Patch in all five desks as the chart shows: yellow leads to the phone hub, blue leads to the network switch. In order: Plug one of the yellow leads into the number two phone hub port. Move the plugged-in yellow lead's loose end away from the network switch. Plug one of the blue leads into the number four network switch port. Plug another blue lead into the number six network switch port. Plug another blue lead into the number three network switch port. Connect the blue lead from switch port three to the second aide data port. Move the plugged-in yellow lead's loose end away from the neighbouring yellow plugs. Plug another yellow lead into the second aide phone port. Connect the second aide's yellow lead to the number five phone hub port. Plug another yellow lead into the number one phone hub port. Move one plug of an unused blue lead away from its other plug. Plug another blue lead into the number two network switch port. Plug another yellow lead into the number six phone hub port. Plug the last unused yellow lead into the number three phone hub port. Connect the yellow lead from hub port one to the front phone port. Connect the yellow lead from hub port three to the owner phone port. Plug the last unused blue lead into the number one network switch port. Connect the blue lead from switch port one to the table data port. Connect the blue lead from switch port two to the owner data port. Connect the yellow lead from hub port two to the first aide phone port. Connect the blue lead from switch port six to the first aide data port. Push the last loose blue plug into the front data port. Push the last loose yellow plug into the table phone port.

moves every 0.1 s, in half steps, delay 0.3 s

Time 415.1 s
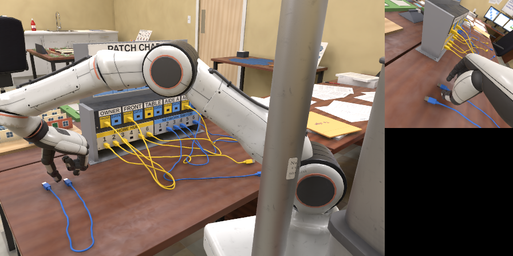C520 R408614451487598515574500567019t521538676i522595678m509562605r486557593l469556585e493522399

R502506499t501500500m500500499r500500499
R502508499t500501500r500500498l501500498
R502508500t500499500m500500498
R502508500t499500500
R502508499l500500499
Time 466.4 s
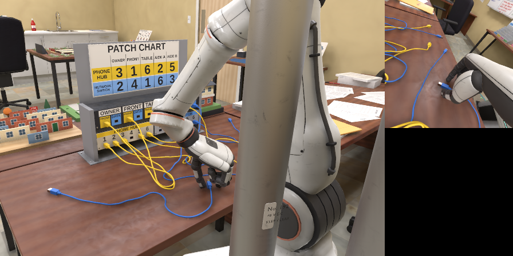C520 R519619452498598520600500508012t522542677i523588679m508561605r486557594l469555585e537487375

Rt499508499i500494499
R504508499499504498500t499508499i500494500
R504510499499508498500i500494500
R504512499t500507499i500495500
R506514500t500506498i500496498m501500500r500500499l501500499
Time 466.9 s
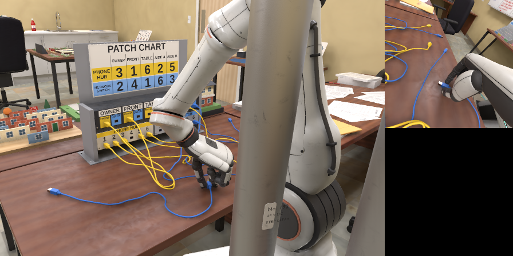C520 R518619452498598520600501506002t522547677i524580679m508561605r486557594l469555585e537487375

R506516500500500498500t501511497i501491496m501500496r500500496l501500497
Rt501516495i502487494l501501496
Rt502517495i502487495m500500495r500500496l501501496
Rm500500495r500500496l501501496
R506512500t502520494i503484494r500500496
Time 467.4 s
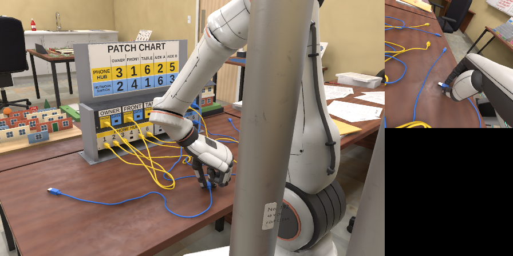C520 R518619452497598520600502505000t521548677i523577678m509561602r486557591l470556581e537487376

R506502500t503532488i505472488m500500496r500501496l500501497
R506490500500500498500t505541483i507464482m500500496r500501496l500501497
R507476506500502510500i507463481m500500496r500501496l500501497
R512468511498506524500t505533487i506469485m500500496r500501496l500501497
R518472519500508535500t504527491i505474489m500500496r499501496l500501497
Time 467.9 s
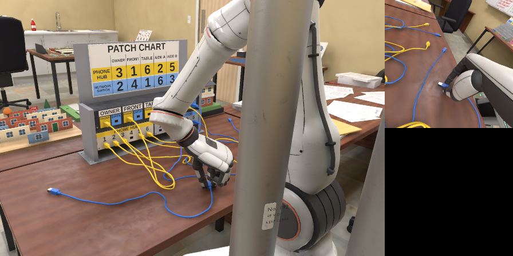C520 R519618452498598520600501505000t520550676i524577678m509562596r486558585l470558577e537487375

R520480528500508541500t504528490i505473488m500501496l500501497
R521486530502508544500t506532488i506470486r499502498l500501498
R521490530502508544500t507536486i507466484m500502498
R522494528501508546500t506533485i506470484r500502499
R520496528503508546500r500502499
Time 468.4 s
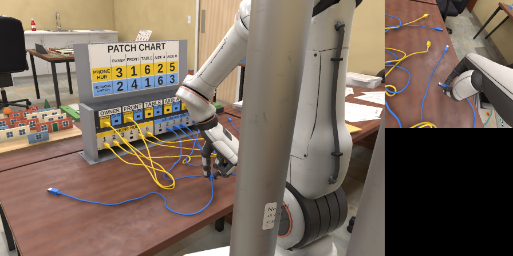C520 R521612458467592520594534498000t520556675i525570676m509563590r486559580l469559572e548485364

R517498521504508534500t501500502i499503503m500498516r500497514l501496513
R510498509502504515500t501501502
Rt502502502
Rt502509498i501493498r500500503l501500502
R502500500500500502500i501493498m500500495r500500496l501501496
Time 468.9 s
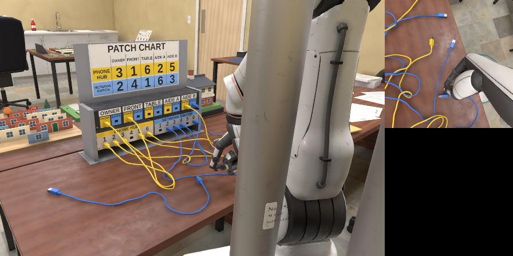C520 R524611464440576524577563494000t519555677i524573678m509561602r486557590l469556582e550485361

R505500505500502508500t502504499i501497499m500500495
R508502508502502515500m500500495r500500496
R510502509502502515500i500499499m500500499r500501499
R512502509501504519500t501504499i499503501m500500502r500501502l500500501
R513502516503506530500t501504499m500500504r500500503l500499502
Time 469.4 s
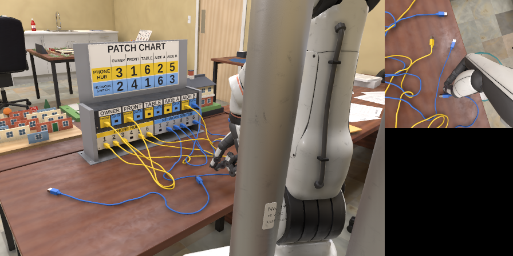C520 R524611465434571526572569494000t520555678i524571678m509562600r486557589l470556581e550485362

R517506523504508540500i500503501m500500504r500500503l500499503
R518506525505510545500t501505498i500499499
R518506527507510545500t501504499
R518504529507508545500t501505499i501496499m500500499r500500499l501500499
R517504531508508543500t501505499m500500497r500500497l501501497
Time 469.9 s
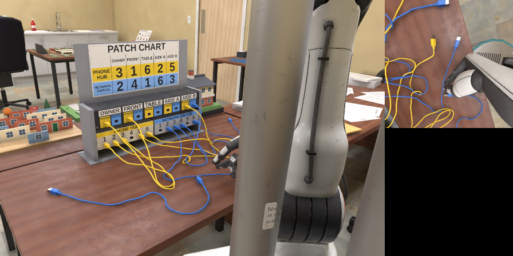C520 R526611471419549531549587492000t520557677i524575679m509562604r486557592l470555583e551485370

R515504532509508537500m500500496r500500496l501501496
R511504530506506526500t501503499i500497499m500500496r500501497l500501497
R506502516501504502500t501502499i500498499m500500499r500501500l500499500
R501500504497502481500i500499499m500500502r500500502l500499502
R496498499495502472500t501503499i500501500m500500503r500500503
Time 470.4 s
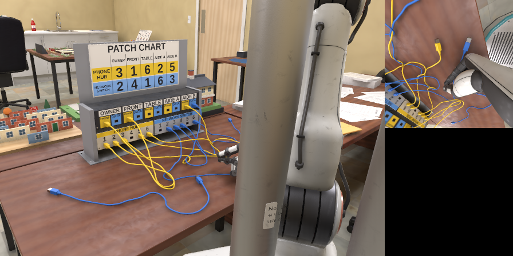C520 R530610481409515540515599496000t520557677i524574679m509562600r486558588l470557580e560490387

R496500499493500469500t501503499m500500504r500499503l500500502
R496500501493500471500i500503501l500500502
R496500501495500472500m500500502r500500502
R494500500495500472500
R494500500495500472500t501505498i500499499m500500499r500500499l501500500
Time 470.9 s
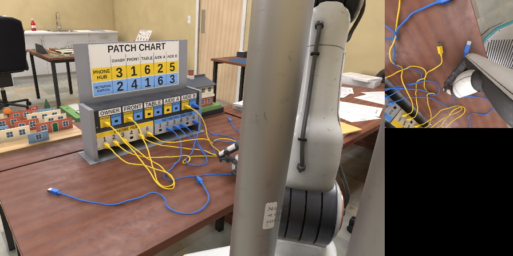C520 R530612481417540538539592491000t520555677i524573678m509562604r486557592l469555583e554487380

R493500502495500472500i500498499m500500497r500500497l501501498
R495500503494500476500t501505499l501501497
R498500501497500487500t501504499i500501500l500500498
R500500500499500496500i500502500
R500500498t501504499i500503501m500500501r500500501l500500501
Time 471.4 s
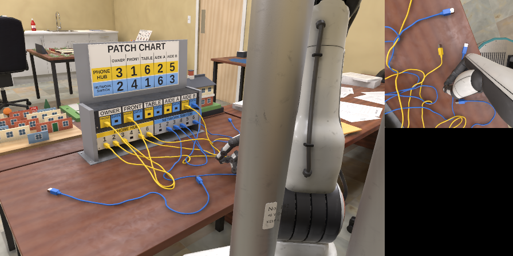C520 R529613481428560536559579487000t520555677i524571678m509562602r486557591l470556582e551486376

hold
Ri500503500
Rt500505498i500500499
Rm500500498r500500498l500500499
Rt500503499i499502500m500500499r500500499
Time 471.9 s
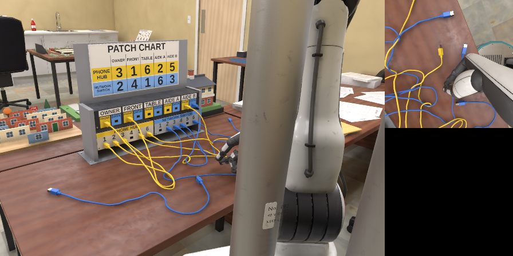C520 R529614481429561536561578487000t521556677i525573679m509562602r486557591l470556582e551486376

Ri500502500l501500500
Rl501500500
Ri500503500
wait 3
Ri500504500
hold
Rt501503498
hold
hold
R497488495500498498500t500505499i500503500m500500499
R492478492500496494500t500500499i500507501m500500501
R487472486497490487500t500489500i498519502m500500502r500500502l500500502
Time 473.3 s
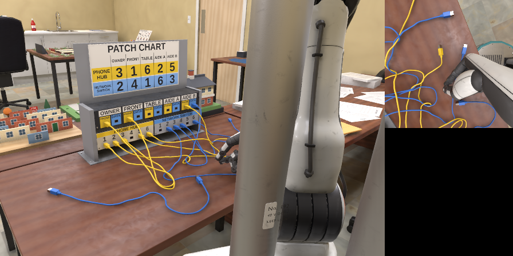C520 R529614481429561536561578487000t521554676i525571678m509562601r486557590l470556581e551486376

R480470483495482478500t500480500i498526502m500500504r500500503
R473474477497478470500t500480501i497525500l500500503
R470480472498474467500t500488500i498514498m500500502r500500502l500499502
R468488471498472465500t500497500m500500501
R468492471498472465500
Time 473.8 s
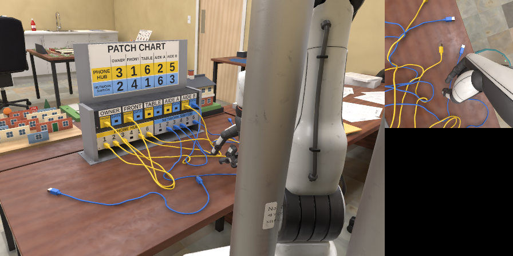C520 R525607475439575525576564495023t520535676i523597680m509562605r486557593l470556584e549485370

R468498471500474465500
R470498472504474466500t500501500
R468500469507472465500
R469502468507472465500
R467506465508474467500
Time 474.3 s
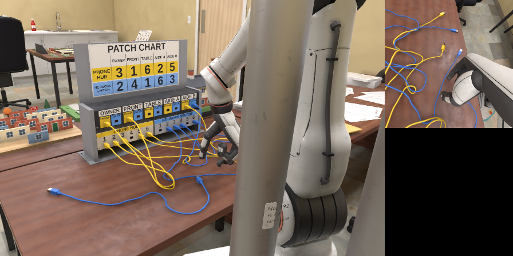C520 R519607468460591514591538514026t521534676i522600678m509562605r486557594l470555585e548485366

R467510465510474469500t500501500
R471516468511478474500
R479520476509484480500
R491522485505490489500
R498518493
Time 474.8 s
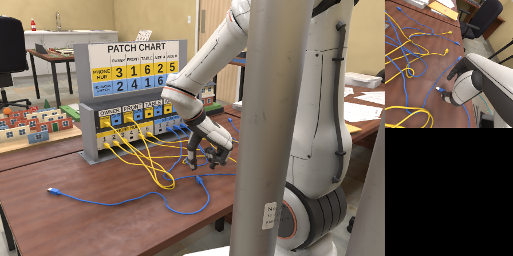C520 R511609459489598517592504540024t521535676i522600678m509562605r486557594l470555585e545485367

R502510499
R502504500498500500500
hold
hold
Rt500501500
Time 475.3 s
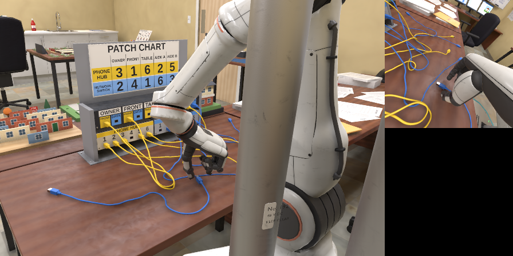C520 R511613458492598518590500543024t521535676i522600678m509562605r486557594l470555585e542486369

R504502501500502500500t500503500i499498500
R505504503500504500500
R505506505500506500500t500503500
R507508506500508500500t501503500i500498500
R507508506500508500500i500498500
R505506503i500498500
